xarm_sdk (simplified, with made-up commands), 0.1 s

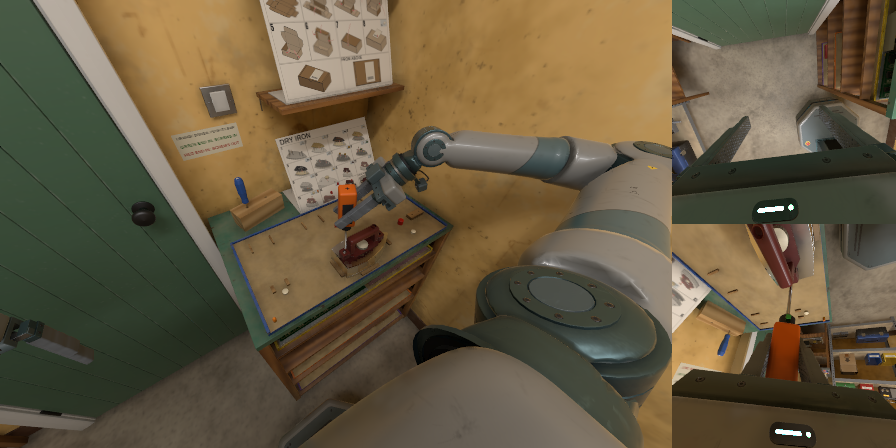R 466 -294 232, 35 61 -71, -87 50 0, 42. L 496 344 143, 0 0 -100, 0 -100 0, 128. Base. Head -34 44. Camera 122 -47 621, 59 -40 -70, -56 -83 0
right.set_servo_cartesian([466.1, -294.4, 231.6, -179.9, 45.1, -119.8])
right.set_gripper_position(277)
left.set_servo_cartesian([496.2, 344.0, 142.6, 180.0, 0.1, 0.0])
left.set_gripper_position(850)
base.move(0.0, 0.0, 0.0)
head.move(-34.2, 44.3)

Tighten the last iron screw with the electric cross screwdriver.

right.set_servo_cartesian([466.3, -295.0, 230.6, -179.8, 45.0, -119.8])
right.set_gripper_position(210)
left.set_servo_cartesian([496.2, 344.4, 142.4, 180.0, 0.1, 0.0])
